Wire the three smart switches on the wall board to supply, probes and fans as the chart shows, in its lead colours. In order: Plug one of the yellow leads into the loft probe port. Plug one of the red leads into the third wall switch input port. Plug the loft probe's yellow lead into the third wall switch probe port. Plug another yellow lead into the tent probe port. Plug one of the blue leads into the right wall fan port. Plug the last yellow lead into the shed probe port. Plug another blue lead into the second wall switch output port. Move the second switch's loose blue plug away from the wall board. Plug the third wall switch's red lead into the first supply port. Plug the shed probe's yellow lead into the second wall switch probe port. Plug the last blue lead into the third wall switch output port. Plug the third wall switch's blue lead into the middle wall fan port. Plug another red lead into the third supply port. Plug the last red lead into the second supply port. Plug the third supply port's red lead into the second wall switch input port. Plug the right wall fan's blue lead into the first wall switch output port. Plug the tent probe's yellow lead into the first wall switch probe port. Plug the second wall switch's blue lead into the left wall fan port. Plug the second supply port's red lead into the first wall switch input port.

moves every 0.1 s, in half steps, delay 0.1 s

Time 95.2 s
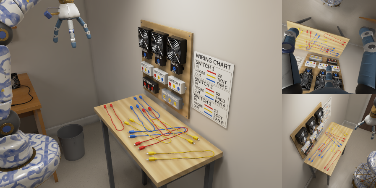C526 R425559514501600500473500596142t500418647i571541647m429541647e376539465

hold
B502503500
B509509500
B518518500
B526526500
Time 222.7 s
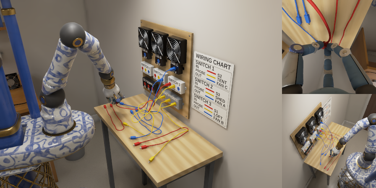C526 R455665575508589544401503512005t500477644i503499648m494499648e431548498

R518496564500538500500
R523498560500536500500
R525498560500536500500
R530498561500538500500
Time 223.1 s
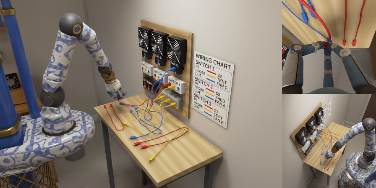C526 R461664589519589541408502539005t500477644i503499648m494499648e424544520

R533498558500538500500
R536498554500538498500
R540498551500538498500
R542498552500538498500
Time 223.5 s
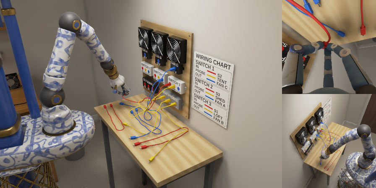C526 R469664602530589534423501564005t500477644i503499648m494499648e419547537

R546500549500538498500
R547502547500536498500
R548502543500532498500
R547502539500526498500
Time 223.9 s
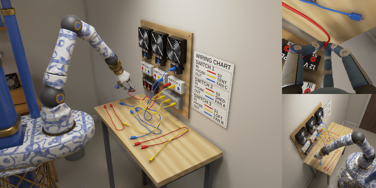C526 R479663612538589525443501582005t500477644i503499648m494499648e418552550

R539502530500516500500t500526485i461480458m541480457e508526537
R533502521t500523488i464482464m539482463
R519500510t500520491i467484470m535484469
hold
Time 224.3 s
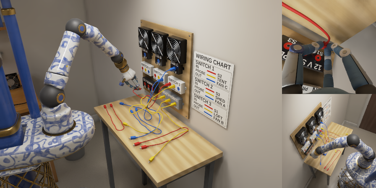C526 R486663617540589522449501586005t500477644i504499648m494499648e420557556

hold
hold
R500500500
hold
R501494504501502496500
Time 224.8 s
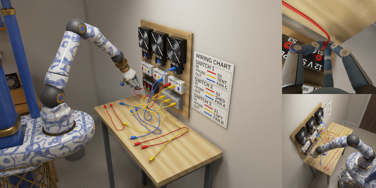C526 R486663617540589523449501586006t500477645i504499648m494499648e420557556

R503486512506502490500
R505482515508500488500
R509482514508500488500
R511488514506500490500
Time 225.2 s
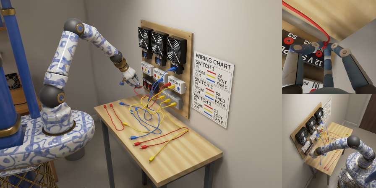C526 R487660620546585526450500587006t500477645i504499648m494499648e415556557

R508494510503500493500
R508496507501500496500
R507498505502500498500
R509500504
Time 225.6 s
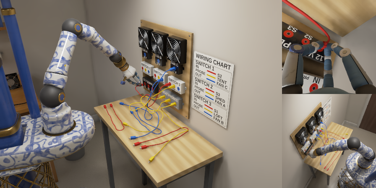C526 R489659622549582528450501586006t500477645i504499648m494499648e414557559

R509500504
R509500504
R507500505
R509500504t500522489i465483467m537483466
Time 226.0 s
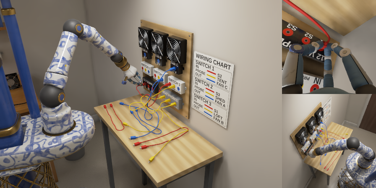C526 R491659623549582528450501587006t500477645i504499648m494499648e416558559

R511500506t500525487i463481462m540481461
R516500507t500528484i460480457m542480456
R518500506t500529483i459479454m543479453
R518502506
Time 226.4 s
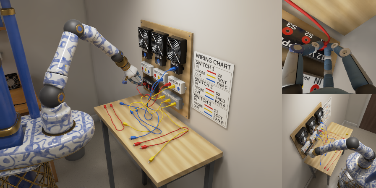C526 R492659623549582528450501587005t500478644i504499648m495499648e417558559

R518504508t500528484
R519504510
hold
R511502504
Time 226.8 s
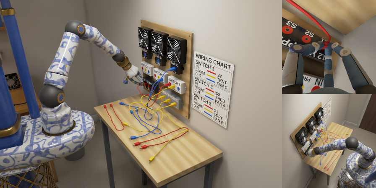C526 R493659624549582528450501587004t500478643i505499648m496500648e418559560

R504502501
R500502500
R498502500
R498500500
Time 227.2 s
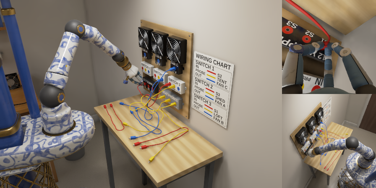C526 R493659624550582528450501587004t500478643i505499648m496500648e417558560

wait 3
Rt500510495i469486473m530486473
Rt500485500i503505499m496505499
Rt500482499
Rt500482499i502505499m498505499
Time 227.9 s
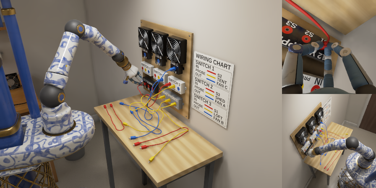C526 R493659624550582528450501586011t500472643i506500647m494500647e417558560

R500500498t500493501
Rt500503503
Rt500507503
hold
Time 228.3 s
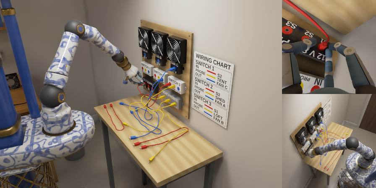C526 R492659624550582528450501586021t500462645i508504647m492504647e417558560

Rt500503501
hold
hold
hold
R489486494
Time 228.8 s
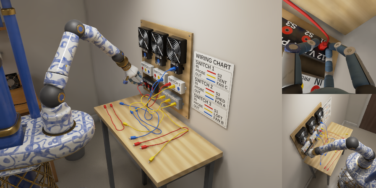C526 R493659624550582528450501586018t500466646i508504647m492504647e417558560

R475470489
R461454482500504500500
R452448478500510500500
R456454479498520500500
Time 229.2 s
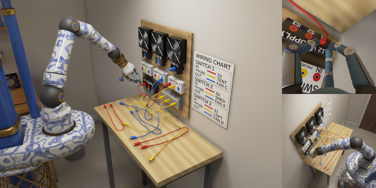C526 R485650620550582527453500588018t500466646i508504647m492504647e409552554

R465466479498532502500
R473476481498538502500
R480484482498540500500
R482488481498540500500
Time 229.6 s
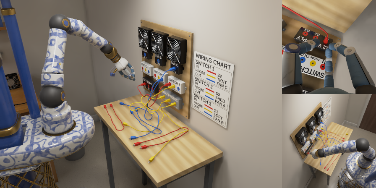C526 R478645615554583513477500597018t500466646i508504647m492504647e400550554

R482490481498540500500
R483492479498540500500
R485496479500538500500
R485498479500538502500
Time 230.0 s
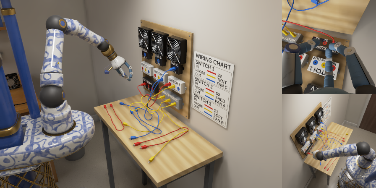C526 R475643610555583496507500600018t500466646i508504647m492504647e396552557

R485498477498538502500
R487500476498538502500
R489502476500538502500
R489502476500538500500
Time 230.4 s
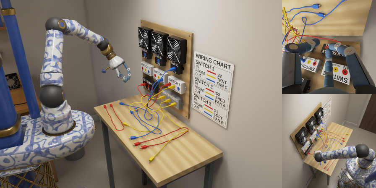C526 R472643605550584481535500594018t500466646i508504647m492504647e395554560

R491502475498536500500
R493502487500522502500
hold
hold
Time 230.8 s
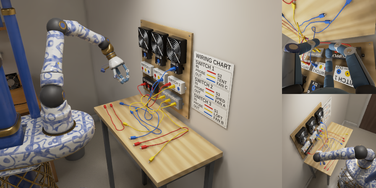C526 R470644601546585473551501586018t500466646i508504647m492504647e395555562

hold
R497502488498516500500
R493504477500532500500
R491506475500538500500
R492506473500538502500
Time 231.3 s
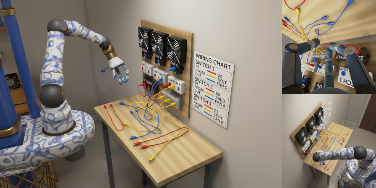C526 R469644598541585466563501577018t500466646i508504647m492504647e396557564

R492506473500538502500
R493506475500538502500
R493508475500538502500e505514515
R494508475500538500500
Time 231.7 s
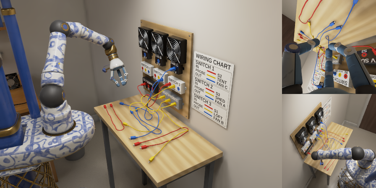C526 R467646592528585456583501556018t500466646i508504647m492504647e397560567

R494508475500538500500
R494508473500538502500
R494510473502538502500
R494510473502538500500
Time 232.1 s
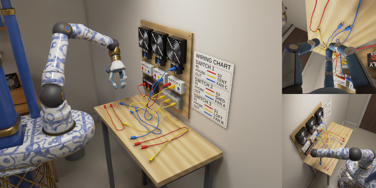C526 R465648586514586450595502530018t500466646i508504647m492504647e400562569

R494508473500538500500
R494508473500538502500
R496510472502538502500
R496510474502538502500
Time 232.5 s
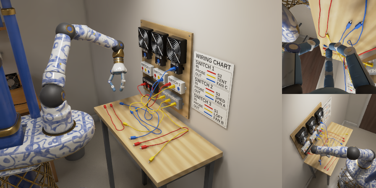C526 R463650580499586449600502501018t500466646i508504647m492504647e404563569

R494510475500538500500
R496510472500538500500
R496510472502538500500
R496512472502538500500
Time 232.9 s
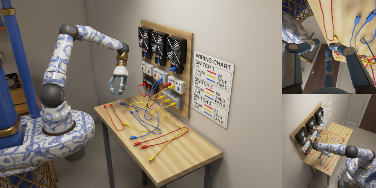C526 R462652574484587453596502472018t500466646i508504647m492504647e408563569

R496510472502538500500e514504499
R496510472502538500500
R494512473500536500500
R496512472500538500500
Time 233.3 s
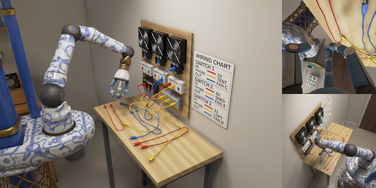C526 R461655569472587460584502445018t500466646i508504647m492504647e411564568

R496512472502538500500
R496510472502538500500
R496510472502538500500
R496512472502538500500
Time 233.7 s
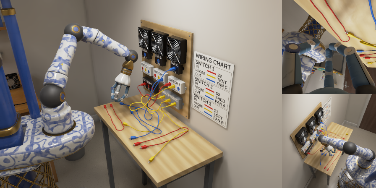C526 R459658563461588471564503423018t500466646i508504647m492504647e415563566

R496512472500536500500
R496512472500536500500
R496512472500538498500e513500495
R498512472502538498500e511500495
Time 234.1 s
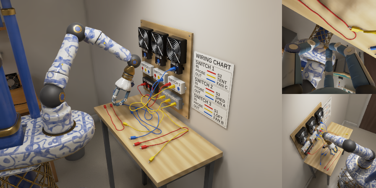C526 R458661557455588483540503408018t500466646i508504647m492504647e418563564

R498514472502538498500
R498514472500538500500
R496512472500538500500
R496512472500538498500
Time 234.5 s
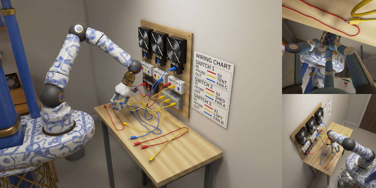C526 R458664551453588498511503401018t500466646i508504647m492504647e422562562

R498514472500538498500
R500514473500536498500
R500514473500536498500
R498514474500538498500
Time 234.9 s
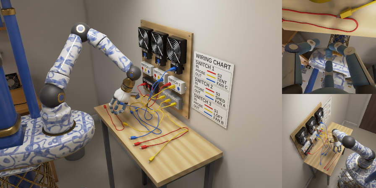C526 R458667546455589511483503402018t500466646i508504647m492504647e425562559

R500516473500538498500
R504518472500538500500e523510493
R511524473500538500500e532516495
R520530477500534498500e536520496
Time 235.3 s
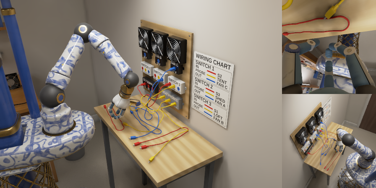C526 R458671540461589524455504411018t500466646i508504647m492504647e431564558

R535528492500524498500
R547526510500514498500
R547520518
R537512519500502500500
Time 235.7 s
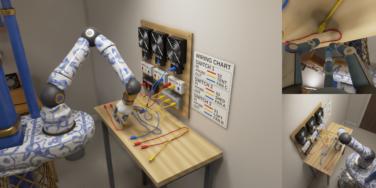C526 R467677540466589529441504419018t500466646i508504647m492504647e438570558

R519504510
hold
hold
R500500500
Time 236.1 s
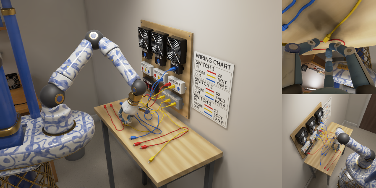C526 R470678542465589530441504420018t500466646i508504647m492504647e440571558

hold
R502506498
R503518497
R503526497
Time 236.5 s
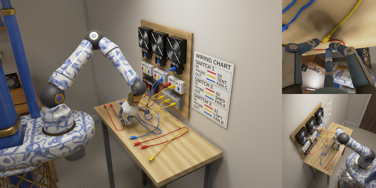C526 R471680542466589530441504420018t500466646i508504647m492504647e441573559

R502528498
R500522498
R500514500
R500508500
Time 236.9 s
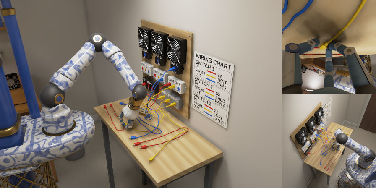C526 R471685541466589530441504420017t500466646i507504646m492504647e443576559

R500504500
R498502498500498500500
R495500497i503502502
R495500497i504503503e499502504
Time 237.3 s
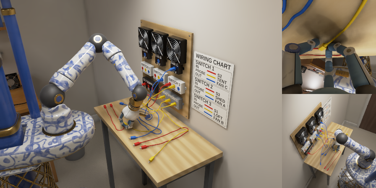C526 R471685541465589529441504419017t500466646i506502646m492504647e444576559

R498498498i505505504e499504504
R498498502i506506504
R499500504i506507504
R499502504i506507504
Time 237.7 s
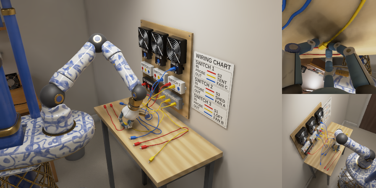C526 R471685541466589529441504419018t500466646i507504647m492504647e443576559

R497502503
R496504501
R496508501i506504502
Ri506503502
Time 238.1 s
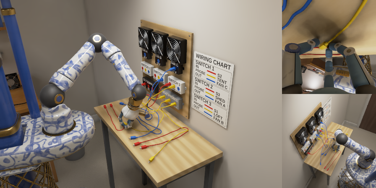C526 R470685541466589529441504419018t500466646i506505647m492504647e443576560

hold
Ri508502503
Ri509501504
Ri510500504
R498506500t500504500i498498501m505497499
R496506501
R494506501t500504500i498498501m506497499
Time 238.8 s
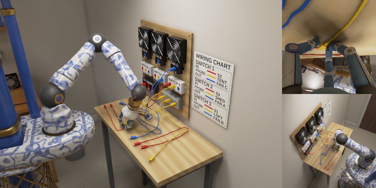C526 R470685541466589529441504419015t500468646i505503646m492503647e443576560

Rt500504500i497499501m507498499
Rt500504500i497499501m508498499
Rt500504501i496499501
R498500502t500505500
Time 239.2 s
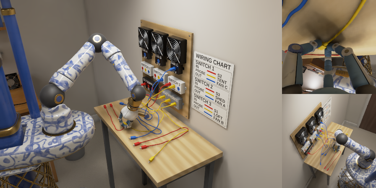C526 R470685541466589529441504419010t500473646i504501647m492501649e443576560

R497494503t500513495i484492489m522491486
R497484503t500526487i469483472m537482468
R500468500t500530483i463480462m541480459
R500468500t500524488i468483471m536483469
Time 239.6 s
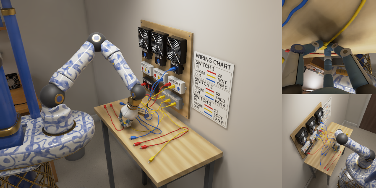C526 R469682542465589529441504419006t500477646i503500647m494500649e441573559

hold
R500496500
hold
hold
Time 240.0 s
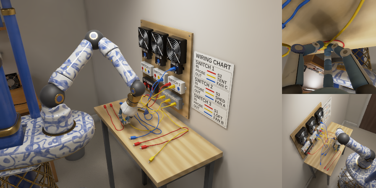C526 R469679542465589529441504419005t500477646i503500647m494500649e440571559

R491490496
R481476490
R463466479502498500500e472468492
R449464474500494500500
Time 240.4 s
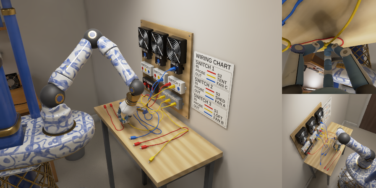C526 R466676540466589529441504419005t500477646i503500647m494500649e436567557

R460462484500480500500t500525487i467482469m538482466
R481464496502468500500t500528485i464481464m540481461
R495468503502462502500t500531482i461479458m543479455
R499472506502460502500t500530483i462479460m542480457
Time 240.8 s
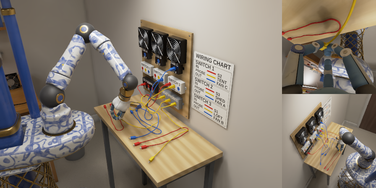C526 R459668537462589524456506410005t500478646i503500647m494500649e429561555

R502478508502460500500t500524487i467482469m537483466
R504480509502462500500t500523489i469483472m536483469
R504478509502462500500
R506478511502462500500
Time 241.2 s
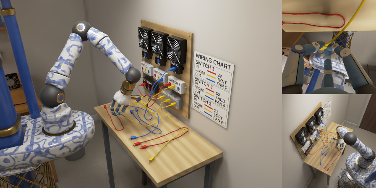C526 R460663538456589513484507402005t500477646i503501647m493500649e426559555

R506480511502462500500t500523488e488500509
R508482510502462502500
R509482512502462502500
R508482510502464500500
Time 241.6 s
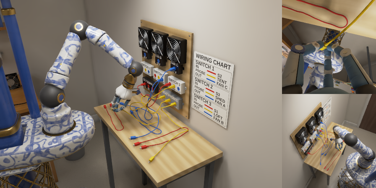C526 R461658540454589501514509401005t500477646i503500647m493500649e423558556

R504490507500478500500
hold
R500500500
hold
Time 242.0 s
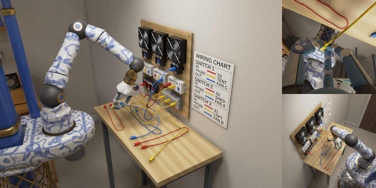C526 R462657542454589495527509404005t500477646i503500647m493500649e422558556

R500498500500498500500
R505492505502484500500
R508486510502468502500
R509484514502462502500
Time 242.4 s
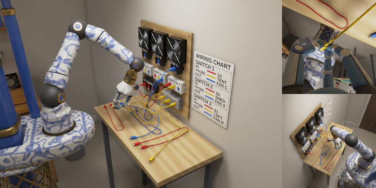C526 R463655542455589492535510407005t500477646i503500647m493500649e422558556

R511484514502462500500
R511484514502462500500
R511484514502462502500
R511484514500462502500
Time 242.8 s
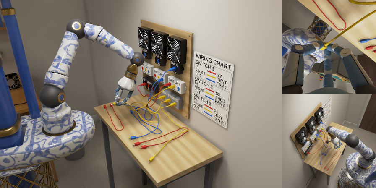C526 R465652545459589481560511421005t500477646i503500647m493500649e420557556

R511486514500462502500
R512486516502462502500
R512486516502462502500e489502506
R511488514500462502500
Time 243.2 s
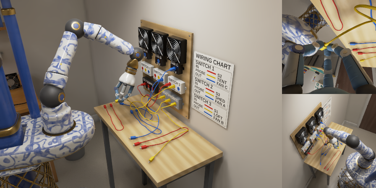C526 R468649548465589470581513442005t500477646i503501647m493500649e418557557

R511488514500462502500
R513488514500462502500
R514488515500462502500
R512488516500462502500
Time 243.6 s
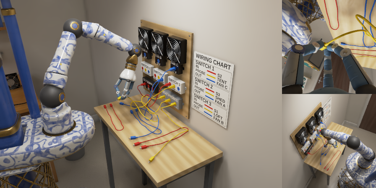C526 R471646551474588461594514468005t500477646i503501647m493500649e416556557

R511488514500462502500
R513488514500462502500
R514490515500462502500
R514490515500464502500
